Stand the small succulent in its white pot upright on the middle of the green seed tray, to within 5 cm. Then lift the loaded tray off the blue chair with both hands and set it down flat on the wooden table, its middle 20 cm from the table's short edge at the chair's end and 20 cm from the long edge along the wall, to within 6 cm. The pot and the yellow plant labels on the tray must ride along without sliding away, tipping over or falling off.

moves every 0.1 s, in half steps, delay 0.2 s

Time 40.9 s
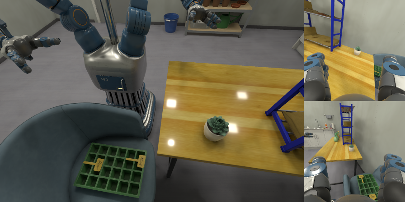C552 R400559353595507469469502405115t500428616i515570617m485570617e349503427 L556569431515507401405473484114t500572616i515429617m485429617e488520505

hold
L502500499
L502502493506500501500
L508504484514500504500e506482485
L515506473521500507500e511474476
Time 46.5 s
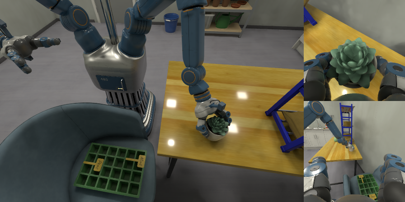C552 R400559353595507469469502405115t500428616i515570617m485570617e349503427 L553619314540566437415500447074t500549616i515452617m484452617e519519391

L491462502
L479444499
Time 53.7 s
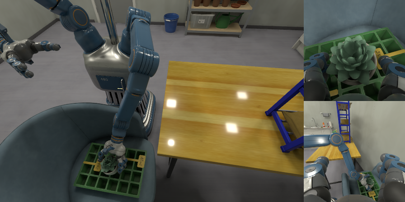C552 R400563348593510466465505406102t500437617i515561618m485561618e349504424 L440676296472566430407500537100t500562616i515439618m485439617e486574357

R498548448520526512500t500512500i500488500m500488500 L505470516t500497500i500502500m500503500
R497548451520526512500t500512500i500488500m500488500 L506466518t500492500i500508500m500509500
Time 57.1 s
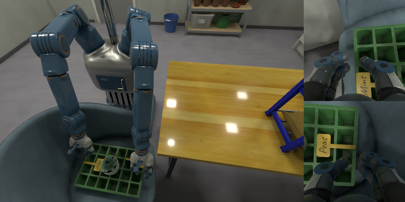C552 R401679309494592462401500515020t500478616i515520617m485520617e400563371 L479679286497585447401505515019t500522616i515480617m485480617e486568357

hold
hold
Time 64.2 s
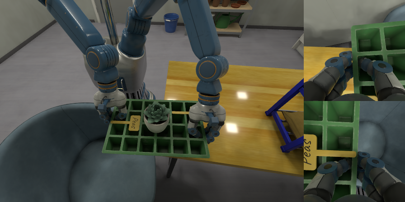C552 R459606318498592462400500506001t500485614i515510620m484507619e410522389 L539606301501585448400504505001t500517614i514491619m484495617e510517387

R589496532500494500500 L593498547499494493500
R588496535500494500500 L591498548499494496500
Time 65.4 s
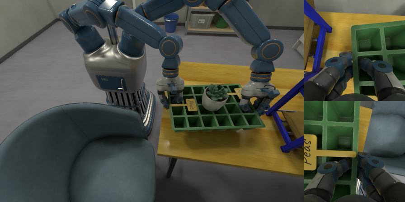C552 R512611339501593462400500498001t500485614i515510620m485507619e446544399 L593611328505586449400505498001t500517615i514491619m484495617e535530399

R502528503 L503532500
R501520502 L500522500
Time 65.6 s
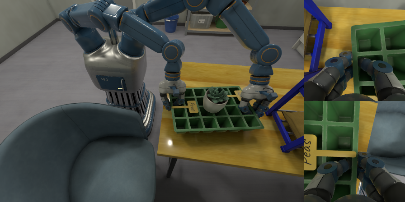C552 R514616339501593462400500498001t500485614i515510620m485507619e448548399 L594616328505586448400505498001t500517615i514491619m484495617e537533398

R500514500i500479485 L500516500
R500504500 L500508500
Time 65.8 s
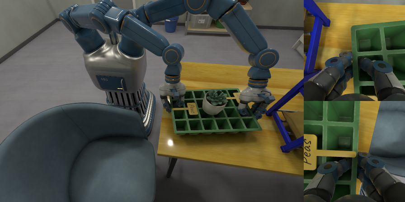C552 R514619340501593462400500498001t500485614i515510620m485507619e449550399 L595619328505586448400505498001t500517615i514491619m484495617e538535398

hold
Lt499483487m503511492
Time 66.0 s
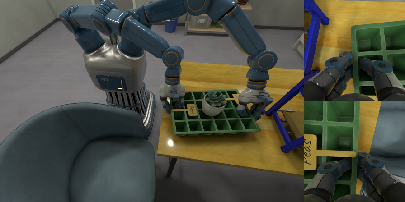C552 R514621339501593462400500498001t500485614i515510620m485507619e449551399 L595621328505586448400505498001t500517615i514491619m484495617e538536398

hold
R501498502t500513492i500484490m501486491 L502500499499500498500t499487491i502516489m502508494
Rt500505497i500494497m500495497 Lt500495497i501506497m501503498
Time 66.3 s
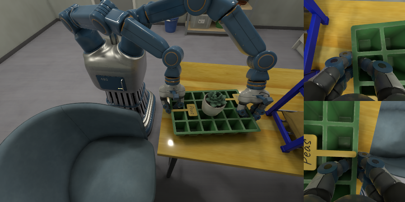C552 R514621339501593462400500498001t500485614i515510620m485507619e449551399 L595621328505586448400505498001t500517615i514491619m484495617e538536398

Rt500499500i500501499m500501499 L500498500t500501500i500499499m500499499
R498498501t500499500i500504499m500505499 Lt500502500i500497497m500496499
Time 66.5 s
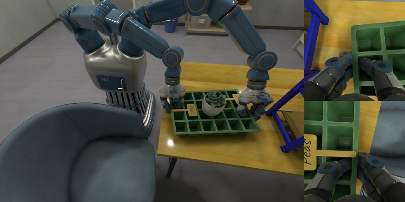C552 R514621339501593462400500498001t500485614i515510620m485507619e449551399 L595621328504586449400503498001t500517614i515491619m484495617e538537398

Rt500498500i500503497m500503498 Lt500502500i500495499m500497498
Rt500498500i500504499m500505499 Lt500502500i500496498m500496499
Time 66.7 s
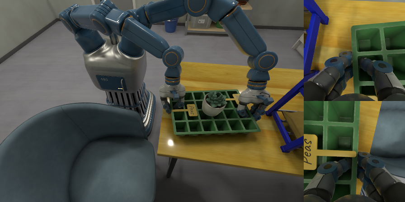C552 R514621339501593462400500498003t500484615i515511620m484509619e449551399 L595621328504586448400504498003t500518615i515490620m484494617e539537398

Rt500494500i500508499m500509500 Lt500503500i500495499m500495499
Ri500508498m500508499 Lt500503500i500497499
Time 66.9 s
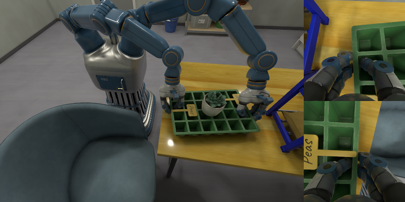C552 R514621339501593462400500498006t500483615i515513619m484511618e449551399 L595621328505585448400504498006t500520615i514489618m484493616e538537398

Rt500496501i500506499 Lt500503499
Rm500504500 Lt500503499
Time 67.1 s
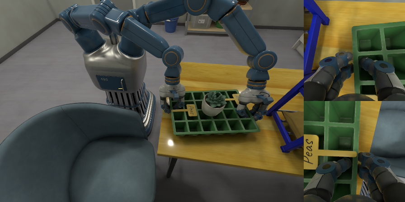C552 R514621339501593462400500498010t500481615i515515618m484513618e449551399 L595621328505585448400505498009t500521615i514487617m484491615e538536398

Rt500497501i500501500
Rt500497501
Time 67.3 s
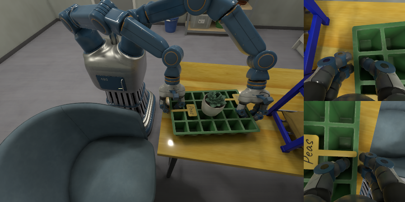C552 R514621339501593462400500498016t500479615i515519617m484518617e449551399 L595620328505585448400505498012t500522615i514485617m484489615e538536398

R501498502t500497501 L500500500
R501488502 L500490500
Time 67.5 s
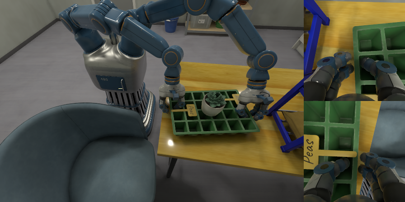C552 R514621339501593462400500498019t500479615i515521617m484519617e449551399 L595620328505585448400505498014t500523614i514485617m484488615e538536398

R500472500t500498501 L500476503
R496454498t500501500 L499458506t500500501i500497500m500496501
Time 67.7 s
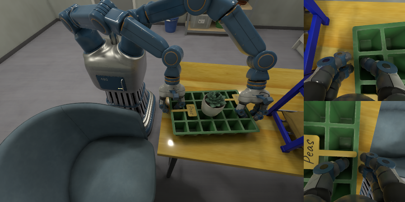C552 R514621340501593462400500498020t500477616i515520617m484520617e449551399 L595621328505585448400505498015t500524614i514485617m484488615e538536398

R492442499t500498500i500504500m500504500 L499448506t500503501i500492500m500490501
R477440493t500493500i500509500m500510500 L499440506t500508501i501486500m500484502
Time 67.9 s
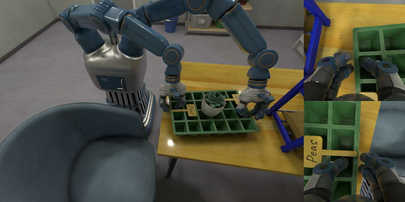C552 R514618339501593462400500498021t500476616i515520617m484520617e448550399 L595618328506585448400505498015t500524614i514485617m484488615e538535398

R462444487t500487500i500515500m500515500 L498436507t500514501i501482501m500480502
R459450484t500485499i500516500m500516500e469450496 L497440505t500515501i501482501m500481502
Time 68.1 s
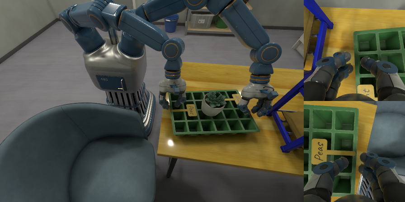C552 R513611339501593462400500498022t500476616i515521617m484520617e447546399 L595613329506585448400505498018t500525615i514483617m484485616e536532399

R463458486 L497450505t500510500
R471468489t500493500 L499462506t500505500i500492500m500491500
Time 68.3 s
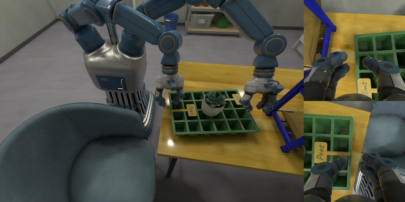C552 R509605338501593462400500498033t500471616i515526617m484526617e443540398 L594605330506585448400505498032t500530615i515475617m484476617e535528401

R477478493t500497500 L499472506
R488486497 L500482503
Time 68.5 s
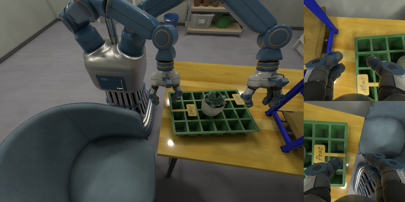C552 R505600336501593462400500497049t500463616i515535617m484535617e440535398 L594600330506585448400505498050t500538616i515465618m484466618e533525402

hold
hold
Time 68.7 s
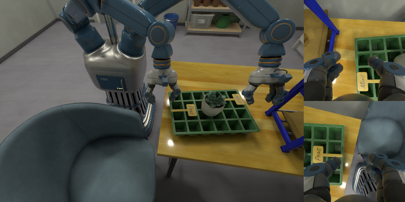C552 R502598335501593462400500498055t500460616i515538617m484537617e438533397 L594596331506585448400505498054t500540616i515462618m484463618e532523402

hold
hold
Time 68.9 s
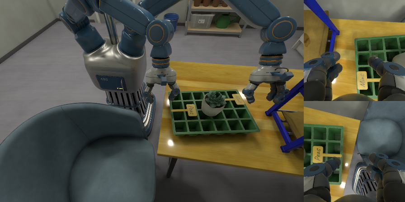C552 R502597335501593462400500498056t500460616i515538617m484538617e437532397 L594596331506585448400505498055t500540616i515462618m484462618e532523402

R500500500
hold
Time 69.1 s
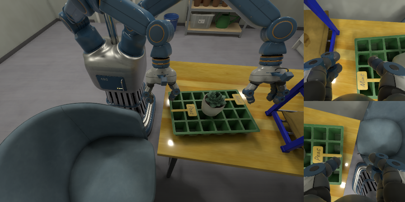C552 R502597335501593462400500498056t500460616i515539617m484538617e437532397 L594596331506585448400505498055t500540616i515462618m484461618e532523402

hold
hold
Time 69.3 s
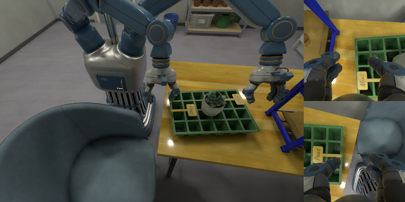C552 R502597335501593462400500498056t500460616i515539617m484538617e437532397 L594596331506585448400505498056t500540616i515462618m484461617e532523402

hold
hold
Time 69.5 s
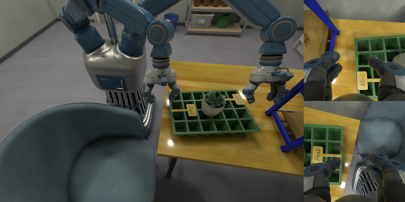C552 R502597335501593462400500498056t500460616i515539617m484538617e437533397 L594596331506585448400505498056t500540616i515462618m484461617e532523402

hold
hold
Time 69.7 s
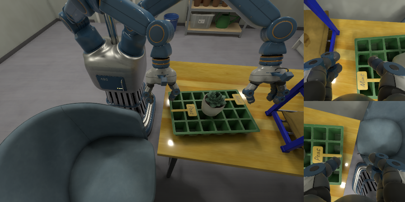C552 R502597335501593462400500498056t500460616i515539617m484538617e437533397 L594596331506585448400505498056t500540616i515462618m484461617e532523402

done
